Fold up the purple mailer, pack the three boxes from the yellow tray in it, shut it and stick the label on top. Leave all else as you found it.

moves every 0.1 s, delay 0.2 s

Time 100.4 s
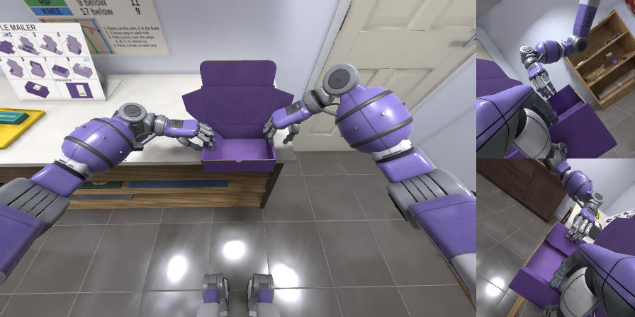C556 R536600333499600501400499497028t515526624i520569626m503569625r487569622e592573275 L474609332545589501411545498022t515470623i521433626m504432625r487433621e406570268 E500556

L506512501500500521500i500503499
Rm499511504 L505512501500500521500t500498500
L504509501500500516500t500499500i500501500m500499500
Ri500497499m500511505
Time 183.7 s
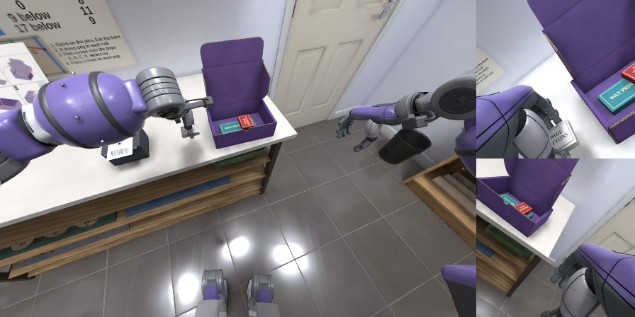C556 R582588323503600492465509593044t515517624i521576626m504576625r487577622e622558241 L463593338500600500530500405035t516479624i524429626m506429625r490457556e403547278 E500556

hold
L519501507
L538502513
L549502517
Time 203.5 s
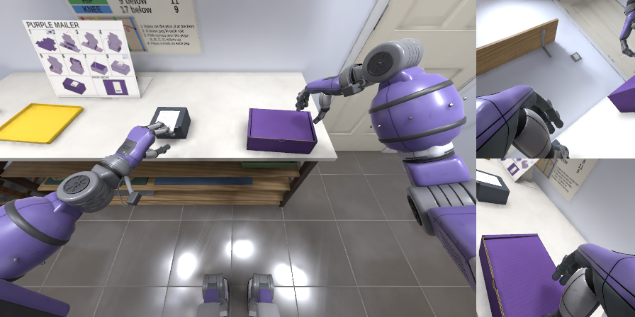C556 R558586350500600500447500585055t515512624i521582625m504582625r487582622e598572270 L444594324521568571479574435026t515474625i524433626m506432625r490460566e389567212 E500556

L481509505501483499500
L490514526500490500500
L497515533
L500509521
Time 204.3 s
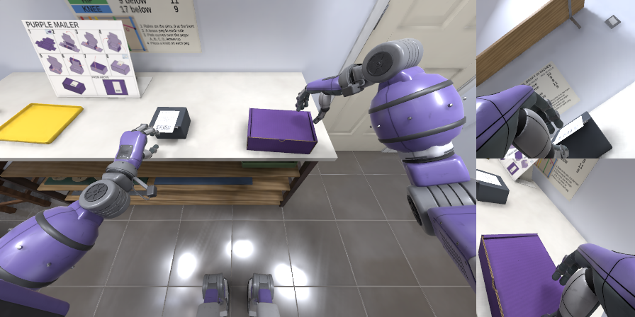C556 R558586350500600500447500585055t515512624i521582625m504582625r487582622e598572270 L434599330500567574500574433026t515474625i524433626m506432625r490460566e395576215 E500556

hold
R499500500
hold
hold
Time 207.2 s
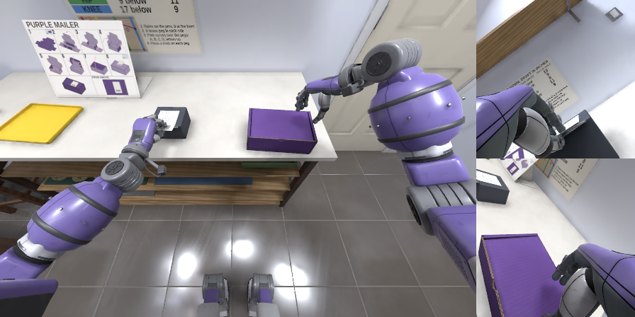C556 R558586350500600500447500585055t515512624i521582625m504582625r487582622e597572270 L434603348500567575500575433001t515459623i524443626m506442625r490460563e400582229 E500556

Lr500500497
R502500501500498500500t500503500i500497500m500498500r500497500 L500502499r500499497
R509500508500489500500t500509500i500492500m500492500r500492500 L500499496
R517501515500479500500t500512500i500488500m500488500r500488500 L500493491t500494498m499506497r500499497
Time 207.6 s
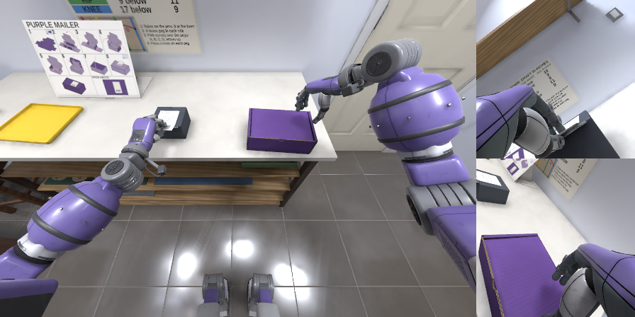C556 R558586350500600500447500585055t515512624i521582625m504582625r487582622e597572270 L434603348500566575500575434000t515458623i524443626m507442625r490459560e400582229 E500556

R522502519500473500500t500511500i500488500m500489500r500488500 L500485485
R522502519501472500500t500510500i500488500m500489500r500488500 L500477479i499508497r500499498
R522501519501473500500t500509500i500495500m500491500r500495500 L499468475
R520502518500475500500t499502500i500495500m500496500r500495500 L502462473e479471487
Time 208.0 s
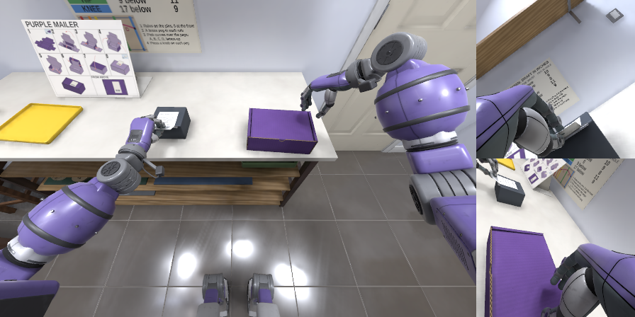C556 R565587357500600499424500565030t516524624i521569625m504570625r487569622e596564277 L434599343500567574500574433000t515457623i523446625m506445624r490458557e395577226 E500556

R513501512500483499500t499503500i500497500m500497500 L519463477501500500500t501493498i499504499m500503499r500499500
Rt500502499m500499500 L537471487503500500500
R502501500t501512497i499493498m500496499 L554481499504501499500
Rt500501500i500499500m499500500 L563488507504501499500
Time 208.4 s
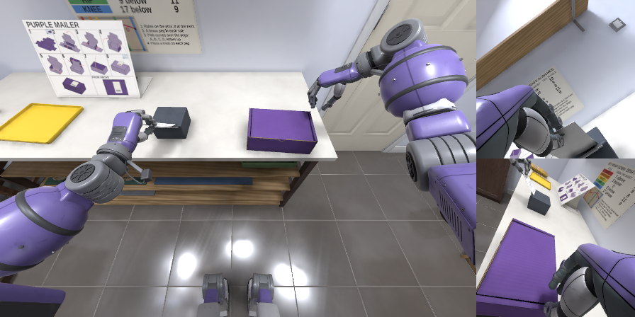C556 R571587363500600500408500540017t515530624i521562625m505563625r487563622e592556286 L442583334500566575500575434000t515457623i524446625m506445624r490457556e391572225 E500556

Rt501507498i500495498m500498499 L569491511505502500500e553548534
Rt499496502i500503501m500501501 L570491511505502500500i499505498m500504498e560543533
L572491511505502500500e564535532
L570491511505502500500
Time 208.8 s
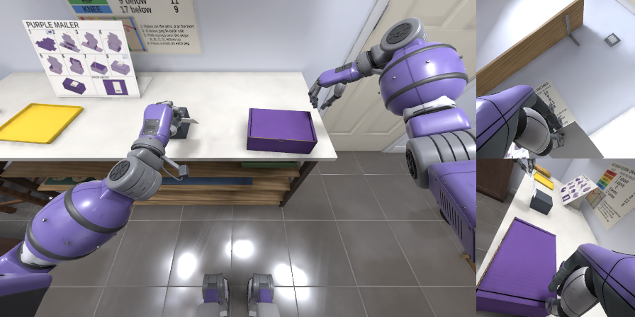C556 R572588363500600500409501541008t516536623i521558624m504561624r487563622e592556285 L465579337502561579499579439000t515457624i524446625m506445624r490457556e411590238 E500556

Rt500498500 L570494511505502500500
L570496511505502499500
L569500510505502499500
L569505510505502499500
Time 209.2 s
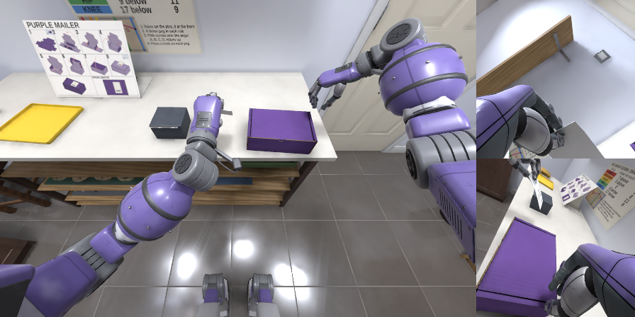C556 R572588363501600500409501541015t515532624i521561625m504562626r487563622e592556285 L494576342503556583498583444000t515457624i524447625m507445624r490457556e437598250 E500556

L570509511505502500500
L569510511504501500500e551491520
L571511511504502499500e544480533
L565510510504502499500e537472539
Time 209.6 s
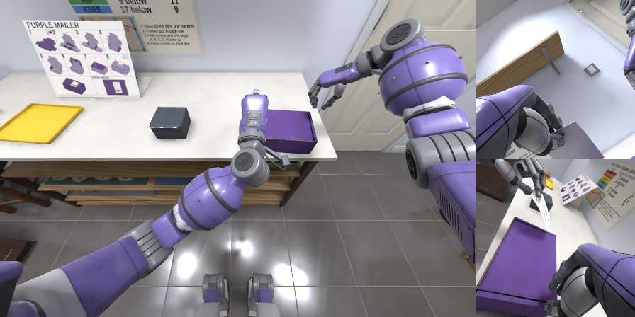C556 R572588363501600500409501541015t515532624i521561625m504562626r487563622e592556285 L523578347505550587497587451000t515457624i524447625m507445624r490457556e461598257 E500556

L539506507503501500500e523479526
L514503503e508491510
L500502500
hold
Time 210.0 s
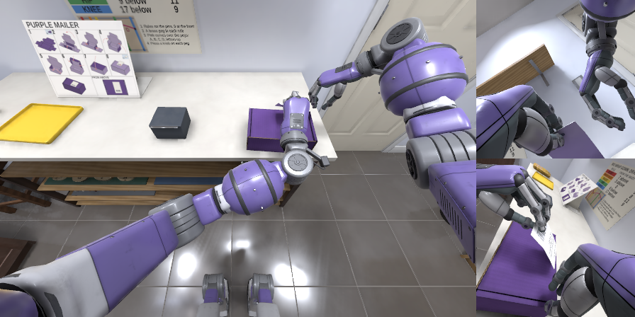C556 R572588363500600500409501541015t515532624i521561625m504562626r487563622e592556285 L545580351506545589496590456000t515457624i524447625m507445624r490457556e471589268 E500556

hold
hold
R497501500501500500500 L499509500501500500500e496498503
R491501500501500499500 L499518499503500500500e494496507
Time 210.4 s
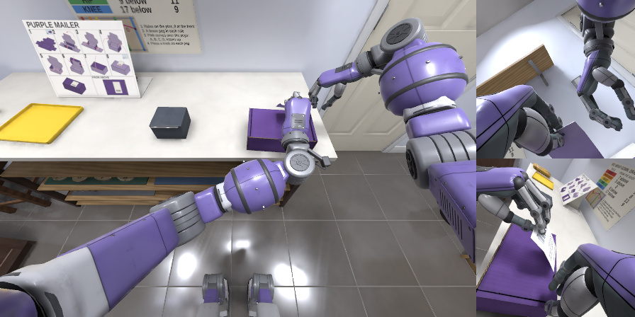C556 R572588363500600500409500541015t515532624i521561625m504562626r487563622e592556285 L545581351506545589497589455000t515457624i524447625m507445624r490457556e471590268 E500556

R476503500503500497500 L499522498504500500500e494496508
R460506501505500495500 L499520496503500499500e496496507
R450510500507500494500 L499518493503500499500e497496506
R452513500507500494500 L499516492503500500500e498496505
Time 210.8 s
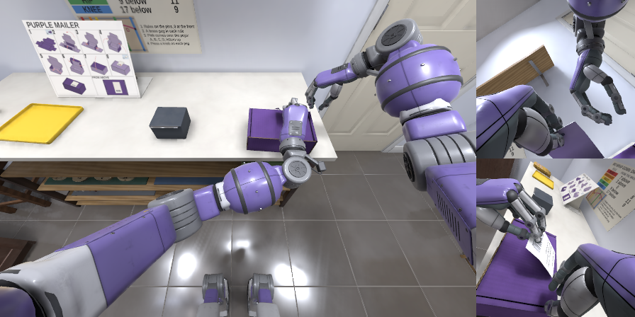C556 R563589363504600504409502541015t515532624i521561625m504562626r487563622e590560284 L544588350506541591497591459000t515457624i524447625m507445624r490457556e469588271 E500556

R469521499504500496500 L499517492502500500500e499497504
R487527499 L500516493501500500500e500497504
R499525499 L500514494e501499501
R500518499 L500512495500500500500
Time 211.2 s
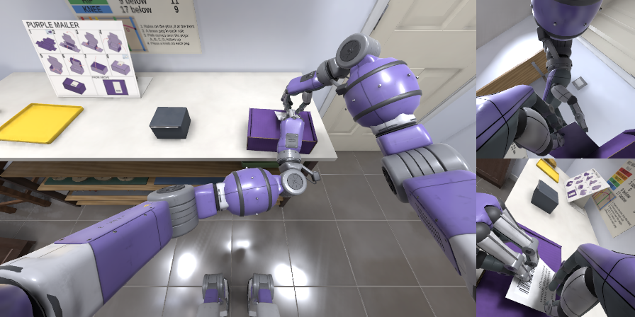C556 R549596363511599510409505541015t515532624i521561625m504562626r487563622e586567283 L544594347507538592497593462000t515457624i524447625m507445624r490457556e469587273 E500556

R500509500 L500507497
R501507499 L500503499
Ri501504501
hold
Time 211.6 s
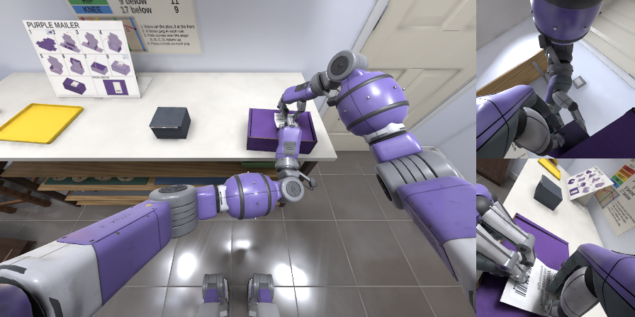C556 R549600363510599511409504541014t515532624i520559624m504562626r487563622e586569282 L544598346507537593497593463000t516458624i524446625m507445624r490457556e469587272 E500556

Ri501505502
Ri501505502
Ri501506502
hold
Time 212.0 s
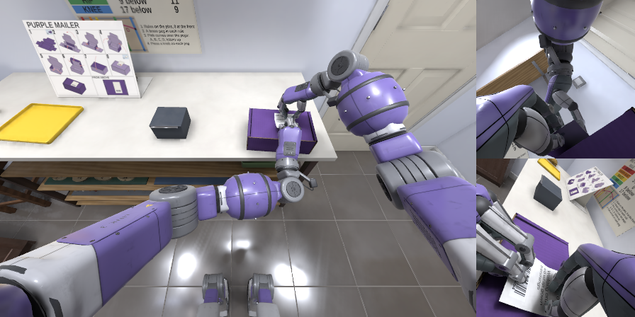C556 R549600363509599511409504541014t515532624i521559624m504562626r487563622e586569282 L544598346507537592498593463000t515458624i524446625m507445624r490457556e469587272 E500556

Ri501507502
hold
Ri501508503
hold
L501498501t500496499i499503499m500502500
Ri501509502 L501495502499500500500t500499500i500501500m500500501
L501494502498500500500t500501500i500499500m500499500
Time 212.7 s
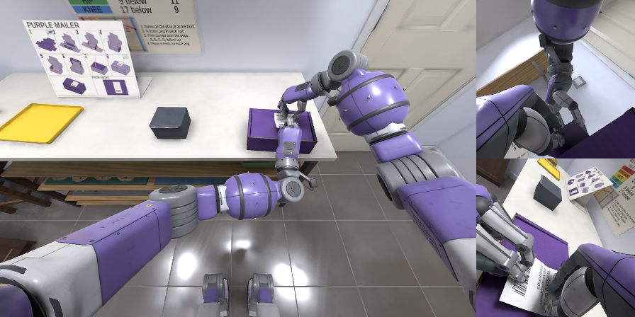C556 R549600363509599511409504541014t515532624i521560625m504562626r487563622e586569282 L544598346507537592497593463000t515458624i524446625m507445624r490457556e469587272 E500556

Ri502510502 L500496501497500501500t500502500i500498500m500498499
L500497501t500502500i500497500m500497500
L500498501499500500500t500502500i500496500m500496500
Ri501510502 Lt501503499i500496500m500498500
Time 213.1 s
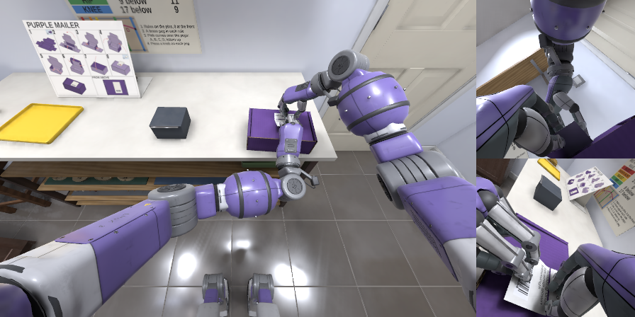C556 R549600363509599511409504541014t515532624i521560625m504562626r487563622e586569282 L544596346506540591497592460002t515461624i524444625m507444624r490457556e468587273 E500556

Ri501511502 Lm500500499
Lt501502499i500499500m500501500
Ri501511503
Ri501511503
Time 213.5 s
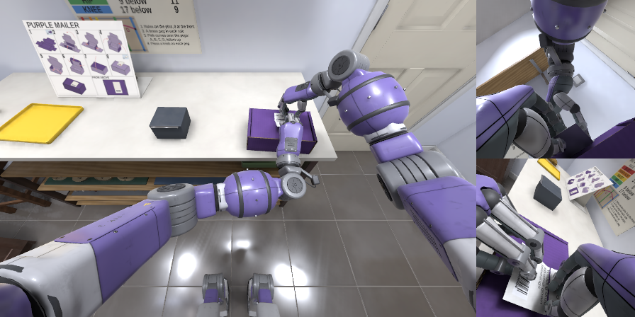C556 R549600363510599511409504541015t515532624i521561625m504562626r487563622e586569282 L544596346506541591497591460008t515465624i524441625m507442623r490457556e468587273 E500556

L500500499t500499500
Ri501512503 L500500497t500498500
L500500495
L500500494t500496499
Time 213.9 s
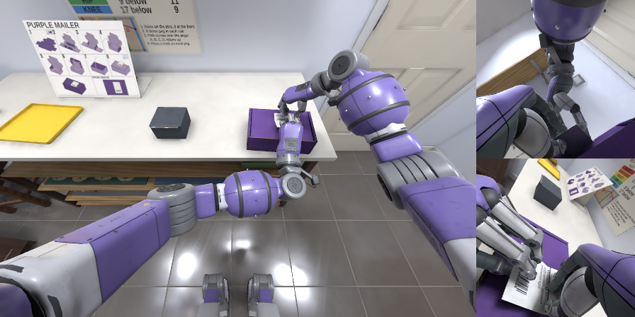C556 R549600363509599511409504541015t515532624i521561625m504562626r487563622e586569282 L544596346506541591497591460010t515466624i524441625m507442624r490457556e468587273 E500556

L500500493
Ri501513503 L500499493t501495498
L500499493t501494498
R500500501500500500500 L500500501
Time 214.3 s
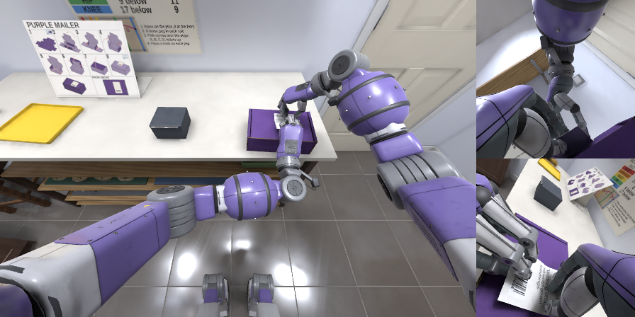C556 R549600363509599511409504541015t515532624i522561625m504562626r487563622e586569282 L544596344506541591497591459010t515466624i524441625m507442624r490457556e467588272 E500556

Ri500514502 Lt500497499r500501501
R500502501 L500500504t499503501i500499500m500499501r500502505
Ri499505500 Lt499505501m500498501r500501505
Ri499503500 Lt499504501r500501505
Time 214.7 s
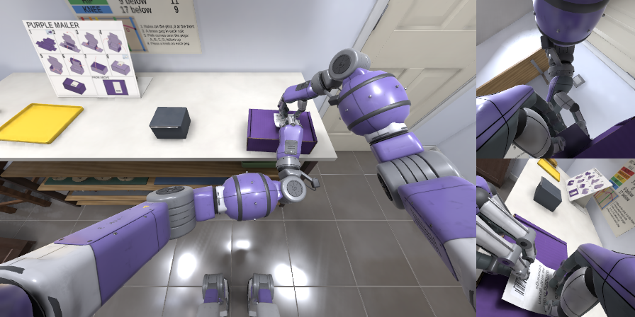C556 R549599363509599511409504541019t515532624i522569627m504562626r487563622e586568282 L544596344507541591497591460006t516462623i524441625m507442624r490458558e467588272 E500556

Ri500501500 Lr500501505
Ri500499500 Lm500499500r500501504
Ri500498500 L500500500t500501500r500501503
R501504500i500497500 L500500498
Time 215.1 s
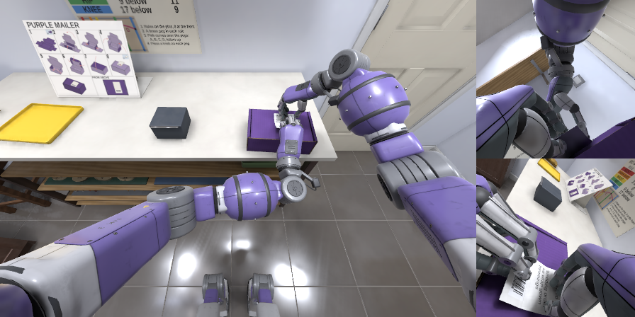C556 R549600363509599511409504541019t515532624i521569627m504562626r487563622e586569282 L544596344506541591497591460011t515466624i524440625m507440625r490459564e468588272 E500556

R501506500i500496500 L499500496
Ri500496499 L499500495
Ri500495499 L500500495
R500500501500500500500i500495499 L501501502
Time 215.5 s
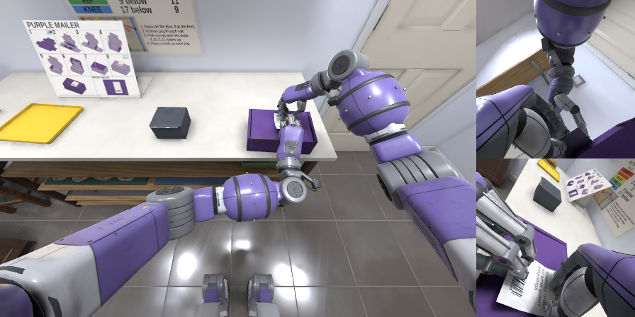C556 R548600363508599512409503541018t515532624i521566626m504562626r487563622e586569282 L544596343507541591497591460012t515467624i524440625m507440625r490460566e467588272 E500556

R501500500i500494499
hold
Ri500499500
Ri500501500
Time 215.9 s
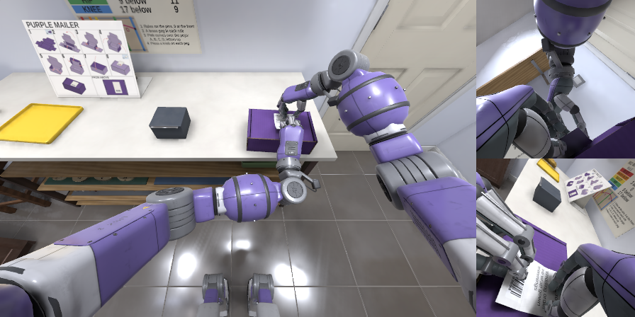C556 R548600363508599512409503541015t515532624i521561625m504562626r487563622e586569281 L544596343506541591497591459012t515467624i524440625m507440625r490460566e467588271 E500556

hold
L500500501
L500501503
R500497500 L501501506
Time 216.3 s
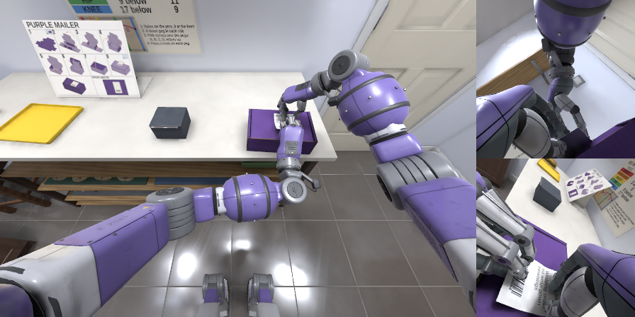C556 R548600363508599512409503541015t515532624i521562625m504562626r487563622e586569282 L544596343506541591497591459012t515467624i524440625m507440625r490460566e467588271 E500556

R500491499 L501501506
R500491496 L501501505
R501501488499500498500 L500501503
R501511485 L500500501
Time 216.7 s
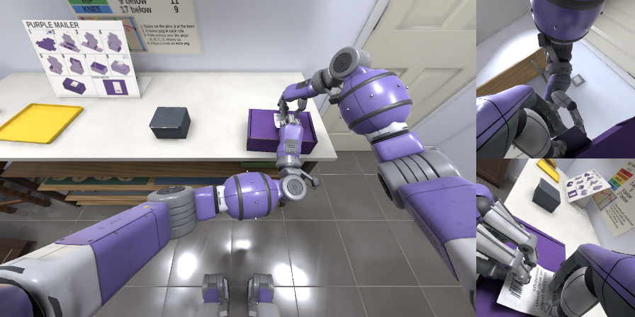C556 R548597362508599512409503541015t515532624i521562625m504562626r487563622e587568282 L544596345506541591497591459012t515467624i524440625m507440625r490460566e468587272 E500556

R501514490499501499500
R500511497
R501511500
R501511500i500502501
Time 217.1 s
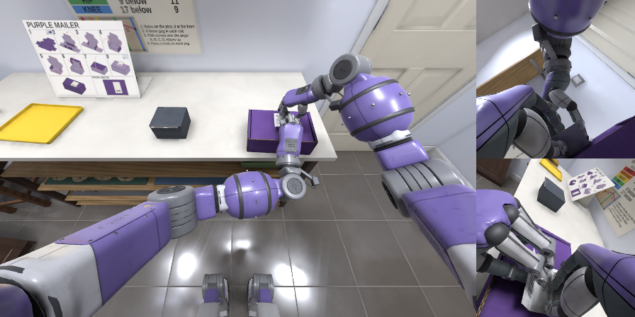C556 R549600358510599511409504542015t515532624i521560625m504562626r487563622e588571279 L544596346506541591497591460012t515467624i524440625m507440625r490460566e468587272 E500556

hold
Ri500504502
Ri501505502
Ri501506502
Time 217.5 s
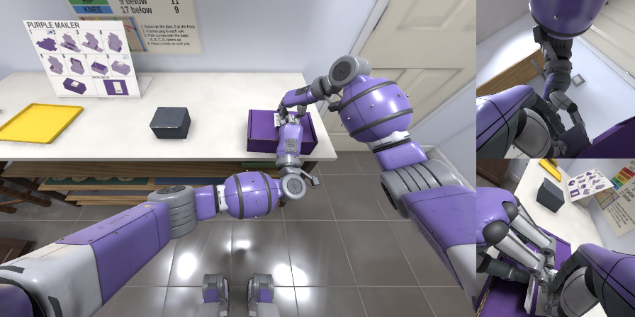C556 R548600359509599511409503542014t515532624i521559624m504562626r487563622e588571279 L544596346506541591497591460012t515467624i524440625m507440625r490460566e468587272 E500556

hold
Ri501507502
Ri501507502 L500500500
Ri501508502 L500500498
Ri501508503 L500500497
Ri501509503 L500500496
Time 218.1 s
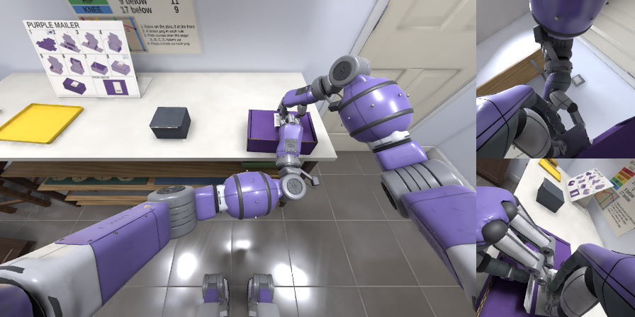C556 R548600359509599511409503542014t515532624i521559624m504562626r487563622e588571279 L544596345506541591497591460012t515467624i524440625m507440625r490460566e468588272 E500556

L500500496
Ri501510503 L500501496
L500501497
L500500497
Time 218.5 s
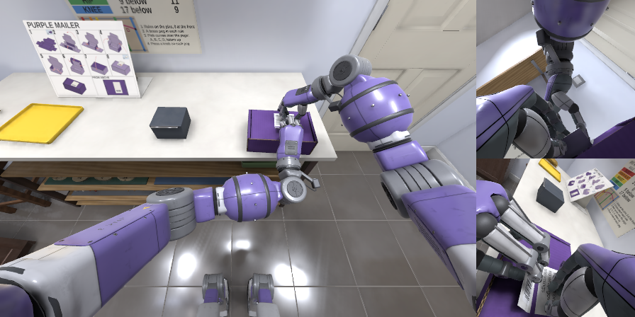C556 R549600359509599511409503542014t515532624i521559625m504562626r487563622e588571279 L544596343506540591497591460012t515467624i524440625m507440625r490460566e467588271 E500556

Ri500511502 L500500497
hold
Ri500512502
hold
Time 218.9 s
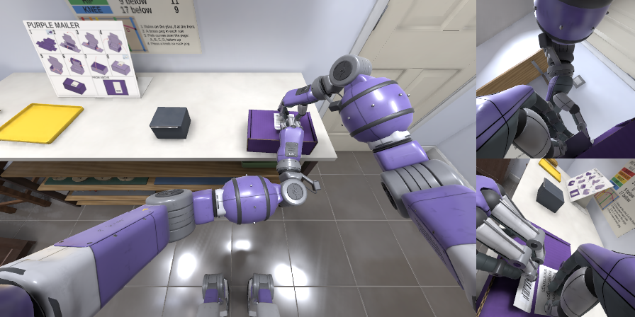C556 R549600359509599511409503542014t515532624i521560625m504562626r487563622e588571279 L544596342507541591497591460012t515467624i524440625m507440625r490460566e467589271 E500556

Ri501512503
Ri501512503
Ri501513503
L500501502
Ri501513503
hold
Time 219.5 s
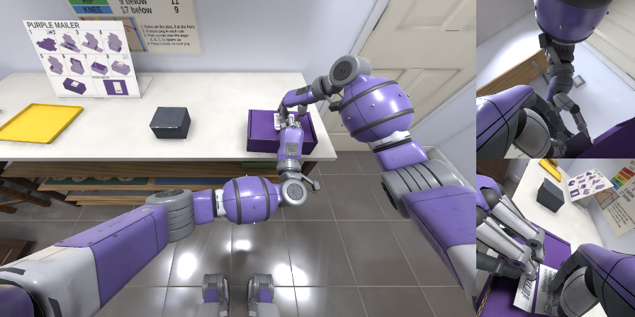C556 R549600359509599511409504542015t515532624i521560625m504562626r487563622e588571279 L544596342506540591497591460012t515467624i524440625m507440625r490460566e467589271 E500556

Ri501514503
hold
hold
L500499497498500500500
Ri501515503 L499498491496500500500
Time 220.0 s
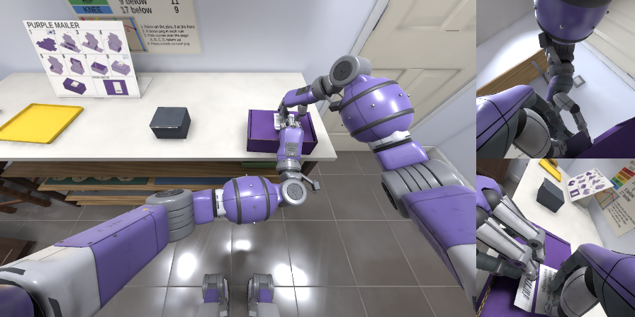C556 R549600359509599511409504542015t515532624i521561625m504562626r487563622e588571279 L544596342506541591497591459012t515467624i524440625m507440625r490460566e467589271 E500556

L499498486495500501500
L499501484495500501500e494504496
R501508500i502515503 L499508483494500500500e495505494
R500505500 L498514480493500500500e495507491
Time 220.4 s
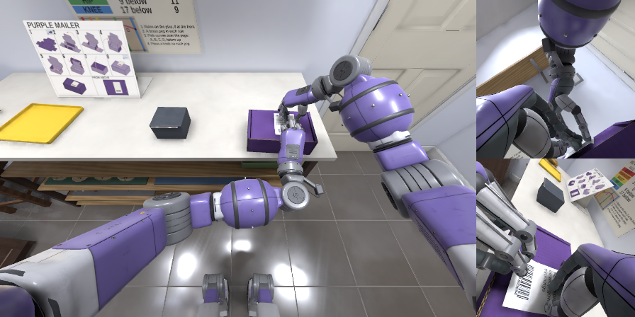C556 R549600359509599511409504542015t515532624i521561625m504562626r487563622e588571279 L543596336506547588496588453012t515467624i524440625m507440625r490460566e465590269 E500556

R500500501 L499519483492500501500
R499494503i501514503 L499522489491500501500
R500493507i500509502 L499524498491500501500
R501493512500500499500i499495499 L500523503493500501500
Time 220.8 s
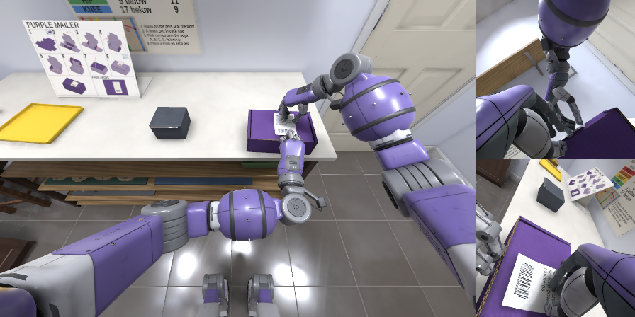C556 R549598359510599510409505542022t515532624i523575628m504562626r487563622e588570279 L543604329506557582496582443012t515467624i524440625m507440625r490460566e464593265 E500556

R501496515i499488498 L501520506496500500500
R501497517500500499500i499488497 L501516508498500500500
R502497517499500499500 L500510506
R502497516i500497499 L500504503
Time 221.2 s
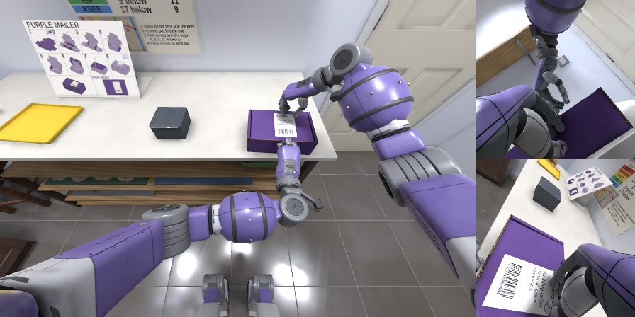C556 R549597364511599510409506542017t515532624i521565626m504562626r487563622e585566284 L543612331506561579496579439012t515467624i524440625m507440625r490460566e465594263 E500556

R501498511500500499500 Lm500499501
R500500505i500499500
Lm499499501
hold
